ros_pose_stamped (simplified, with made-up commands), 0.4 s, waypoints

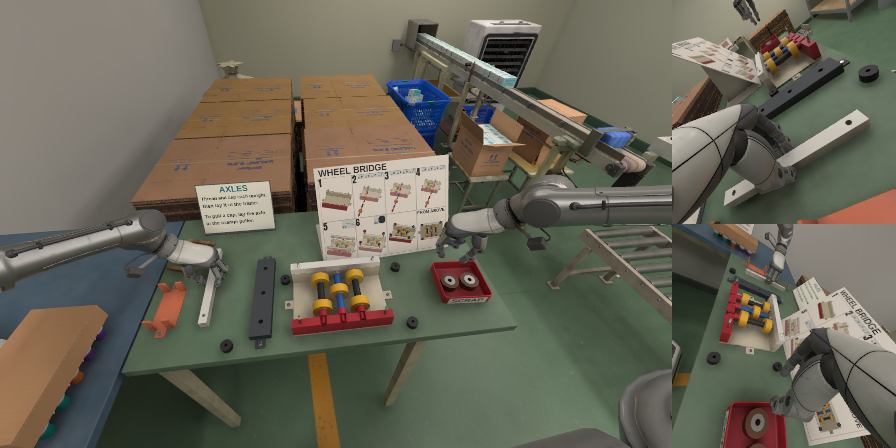R 500 -374 152, 0 0 -100, 56 83 0, 19, tips 15 26 134, 16 76 135, 7 47 80, -10 43 71. L 631 254 21, 0 0 -100, -2 100 0, 15, tips 16 -34 134, 26 -65 136, 7 -65 135, -11 -43 69. Base. Camera 137 -16 664, 71 -13 -69, -18 -98 0
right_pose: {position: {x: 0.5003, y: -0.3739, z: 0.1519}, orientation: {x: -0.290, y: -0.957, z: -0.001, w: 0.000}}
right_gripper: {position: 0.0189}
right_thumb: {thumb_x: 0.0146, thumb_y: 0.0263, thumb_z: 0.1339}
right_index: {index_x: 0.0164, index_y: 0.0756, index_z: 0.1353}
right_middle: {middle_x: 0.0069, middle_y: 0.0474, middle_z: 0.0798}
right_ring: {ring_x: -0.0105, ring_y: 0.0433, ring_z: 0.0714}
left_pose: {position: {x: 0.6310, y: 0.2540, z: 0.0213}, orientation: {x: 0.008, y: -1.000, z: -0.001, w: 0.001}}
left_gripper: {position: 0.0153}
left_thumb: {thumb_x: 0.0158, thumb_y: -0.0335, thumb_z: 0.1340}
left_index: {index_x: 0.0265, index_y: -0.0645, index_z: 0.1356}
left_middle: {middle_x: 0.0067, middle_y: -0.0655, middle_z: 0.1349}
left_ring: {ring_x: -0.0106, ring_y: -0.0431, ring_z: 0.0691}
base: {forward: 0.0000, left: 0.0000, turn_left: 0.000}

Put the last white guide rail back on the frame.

right_pose: {position: {x: 0.5002, y: -0.3740, z: 0.1519}, orientation: {x: -0.290, y: -0.957, z: -0.001, w: 0.000}}
right_gripper: {position: 0.0192}
right_thumb: {thumb_x: 0.0147, thumb_y: 0.0260, thumb_z: 0.1338}
right_index: {index_x: 0.0165, index_y: 0.0749, index_z: 0.1354}
right_middle: {middle_x: 0.0067, middle_y: 0.0477, middle_z: 0.0797}
right_ring: {ring_x: -0.0105, ring_y: 0.0433, ring_z: 0.0715}
left_pose: {position: {x: 0.6309, y: 0.2527, z: 0.0571}, orientation: {x: 0.008, y: -1.000, z: -0.001, w: 0.001}}
left_gripper: {position: 0.0003}
left_thumb: {thumb_x: 0.0196, thumb_y: -0.0646, thumb_z: 0.1221}
left_index: {index_x: 0.0231, index_y: -0.0485, index_z: 0.1295}
left_middle: {middle_x: 0.0057, middle_y: -0.0515, middle_z: 0.1289}
left_ring: {ring_x: -0.0106, ring_y: -0.0432, ring_z: 0.0643}
